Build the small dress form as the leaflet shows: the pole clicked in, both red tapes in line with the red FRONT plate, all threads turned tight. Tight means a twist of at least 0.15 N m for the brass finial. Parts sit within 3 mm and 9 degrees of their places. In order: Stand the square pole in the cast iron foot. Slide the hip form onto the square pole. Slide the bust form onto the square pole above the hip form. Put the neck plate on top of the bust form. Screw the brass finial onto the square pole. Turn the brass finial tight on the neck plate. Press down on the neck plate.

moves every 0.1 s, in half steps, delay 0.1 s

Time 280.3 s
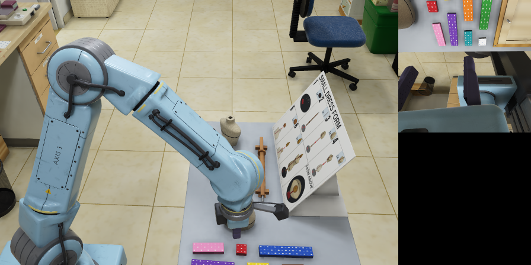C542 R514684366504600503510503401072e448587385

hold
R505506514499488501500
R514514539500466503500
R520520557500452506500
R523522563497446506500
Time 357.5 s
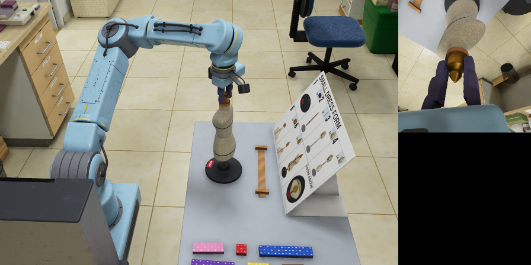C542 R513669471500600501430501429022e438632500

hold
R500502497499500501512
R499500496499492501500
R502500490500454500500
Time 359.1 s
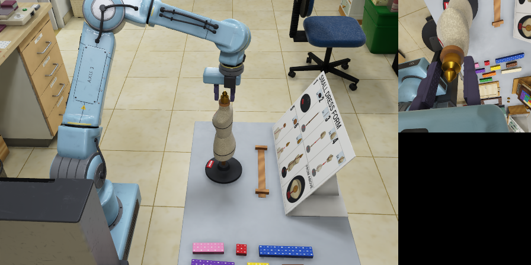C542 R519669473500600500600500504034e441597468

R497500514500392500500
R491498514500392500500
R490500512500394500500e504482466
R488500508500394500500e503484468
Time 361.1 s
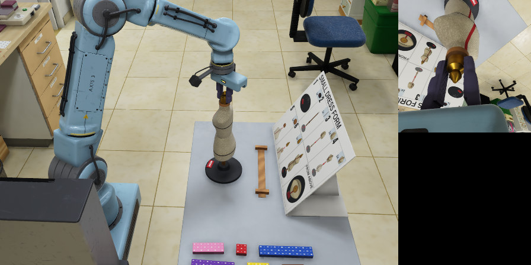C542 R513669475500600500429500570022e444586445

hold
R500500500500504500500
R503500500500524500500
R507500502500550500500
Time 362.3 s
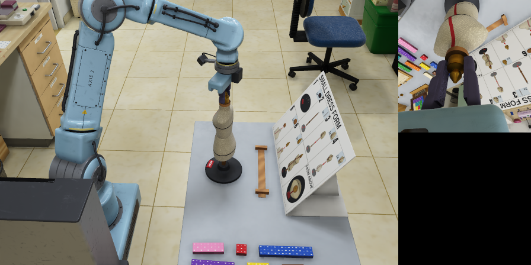C542 R517669475500600500566500575022e442591458

R507502490499602501500
R503502489499602501500
R502502487499602501500
R500502489499604501500
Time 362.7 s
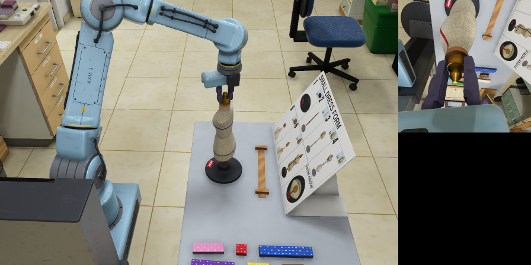C542 R518669473500600501600500498022e440596467

R498502489499602501500
R496502490499602501500
R493502490499604501500
R492502491499604501500
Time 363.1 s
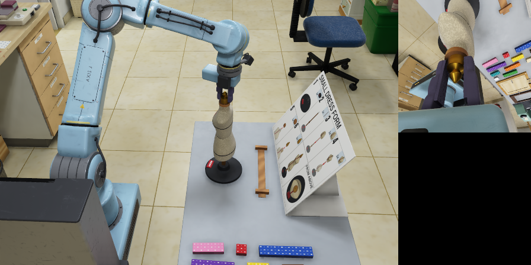C542 R517669471500600501570500428022e437603478

R492502491499602501500e495556559
R492502494499604501500
R490502498499602501500
R490502498499602501500
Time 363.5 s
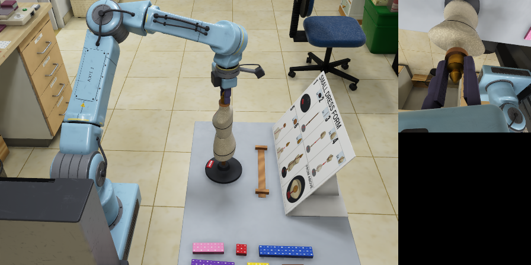C542 R515669470500600501509501400022e436615490

R489502500499604501500
R490502501499600501500
R493502501499582501500
R496502501500564500500e512552527
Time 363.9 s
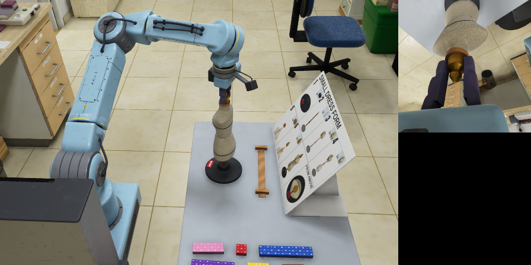C542 R513669470500600501442501419022e438628498

R497502500500536500500
R500502500
hold
hold
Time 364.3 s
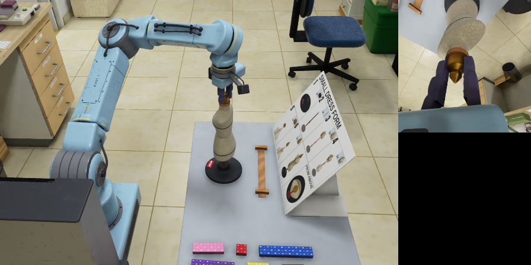C542 R513669471500600501430501429022e439632500

R497500497499500499512
R497500494499492499500
R502500493500454500500
R506500492500414500500
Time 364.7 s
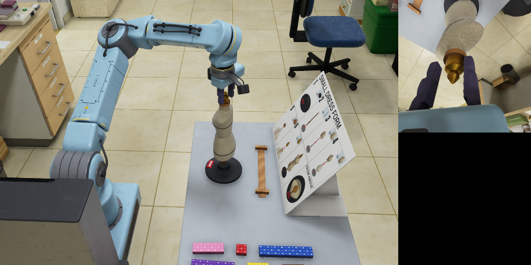C542 R513669470500600500442500419034e438629499

R510500493500398500500
R513500496500392500500
R516498499500392500500
R515498502500392500500
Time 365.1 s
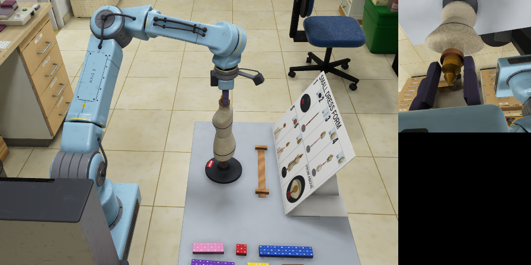C542 R516669469500600500517500402034e437615489

R514500506500394500500
R511500509501396501500
R508498512501394501500
R508498512501394499500
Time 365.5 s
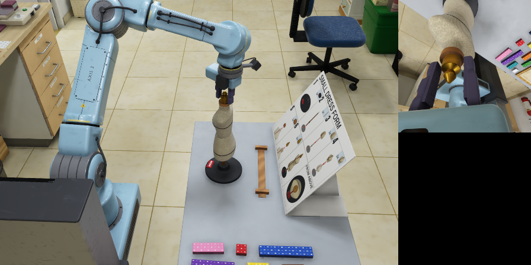C542 R519669471499600500589501455034e439603477

R505500514501394499500
R502500514500396500500
R499500514500396500500e509476459
R495498515501394501500
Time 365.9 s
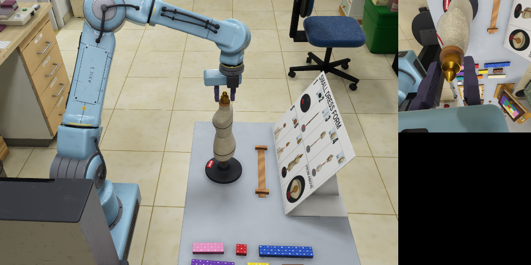C542 R519669474500600500594500534034e441596467

R491498514501394501500
R491500511500396500500
R488500508500394500500
R486500508500392500500
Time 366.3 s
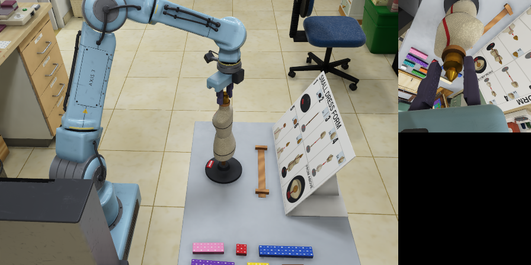C542 R517669476500600499548501588034e443591457

R486500502501394499500
R484500501500394500500
R486500497500394500500
R487500495501396501500
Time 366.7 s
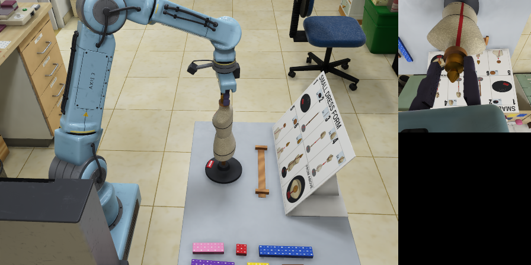C542 R513669476500600500460500591034e443587449

R490498493500418500500
R496500493500442500500
R500500494500468500500
R503500497500490500500
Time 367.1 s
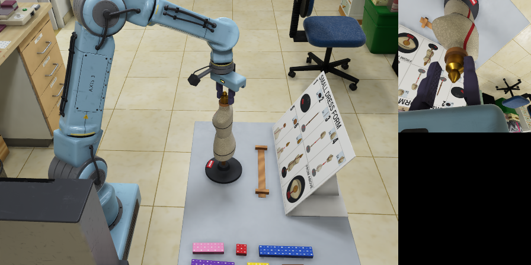C542 R513669475500600500429500571034e444586445

R501500499
hold
hold
R501500499500500500466
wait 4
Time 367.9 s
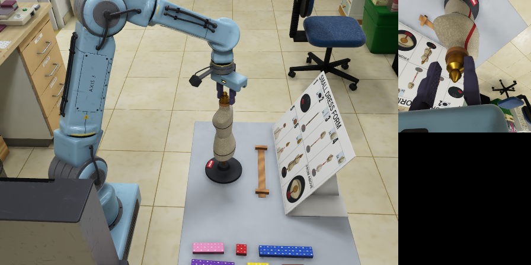C542 R513669475500600500429500570034e444586445

hold
hold
hold
hold
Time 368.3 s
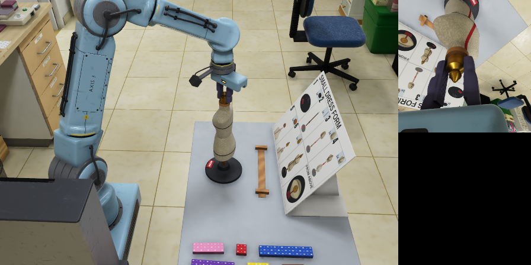C542 R513669475500600500429500570023e444586445

hold
R500500500500504500500
R503500500500522500500
R504500502500546500500
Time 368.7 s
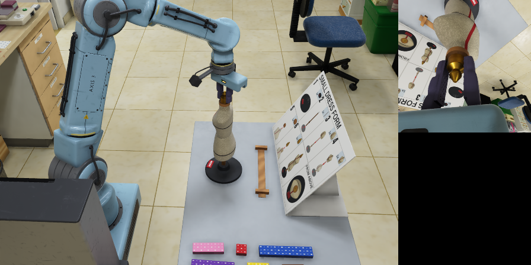C542 R513669475500600500431500573022e444586445

R507502502500572500500
R510502502499590499500e493510531
R511502500499596499500e493512536
R510502499497600500500
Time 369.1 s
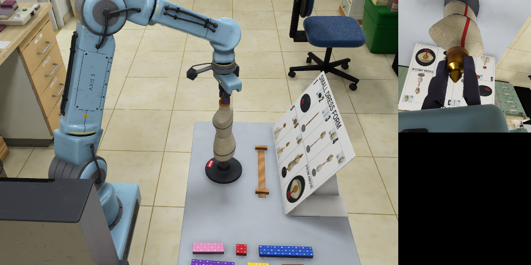C542 R514669475500600500482500598022e443588451

R510502496497600500500
R510502493497598500500
R510502493499598501500
R509502492499598501500
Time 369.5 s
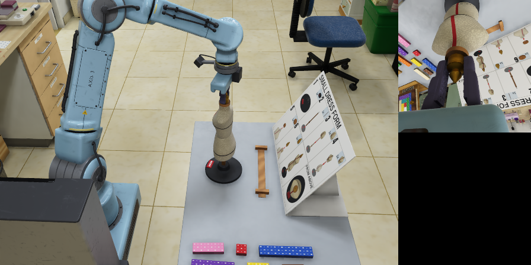C542 R516669475500600500553500585022e442591458

R506502492497600500500
R505502490497598500500
R503502489499600501500e491528549
R502502487499600501500
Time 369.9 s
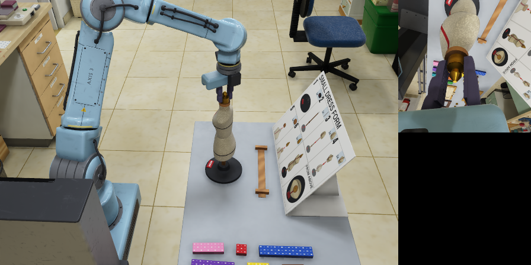C542 R518669473500600500597500525022e440595467

R499502487499598501500
R498502489499598501500
R496502490499600501500
R495502491499600501500
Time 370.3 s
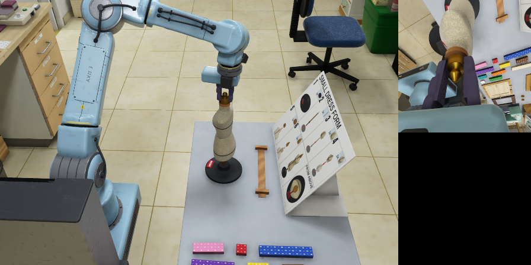C542 R518669471500600501588500452022e438603477

R492504491499598501500
R490506493499596501500
R492510494499586501500
R493510495499574501500
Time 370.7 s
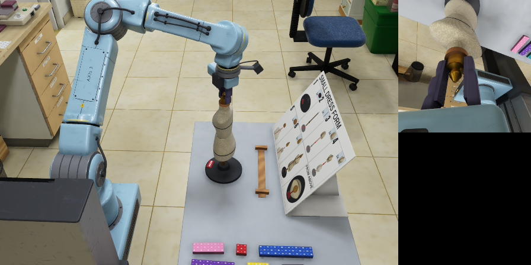C542 R516669470500600501535501406022e436612487

R494510497499564501500
R496510498499552501500
R496510498499532501500
hold
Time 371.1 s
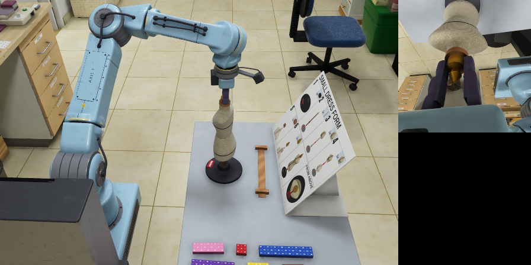C542 R515669470500600501492501400022e437618492

hold
R499510499499504501528
hold
hold
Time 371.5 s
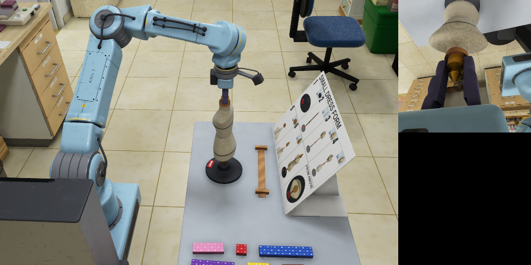C542 R515670470500600501490500400029e437619493

hold
hold
hold
R500496500
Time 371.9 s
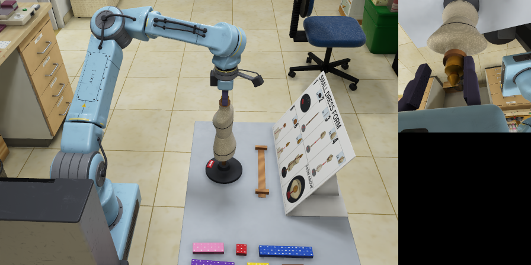C542 R515671470500600500490500401050e437619493

R499474496
R498448491500496497500
R489440485499486482500
R478446485500474467500
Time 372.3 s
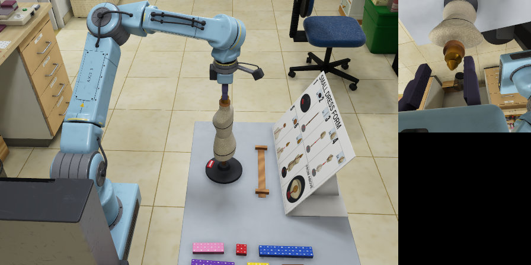C542 R514662468506600500495501400050e432614490

R470460485502464460500e412486499
R470472482503462456500e408490498
R470478485506462454500e407486488
R470478485510462455500e413478474
